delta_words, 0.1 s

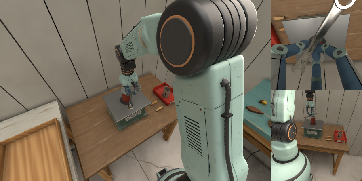R -34 504 463, 3 100 3, -100 2 6, 8, tips 0 -26 146, 5 2 145, -5 2 145. Base. Camera 821, 0 73 69, 100 0 0

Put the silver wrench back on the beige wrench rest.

R right 45 down 3 away 28 ccw 7 tipright 1 open 6t500522490i477487481m524487481
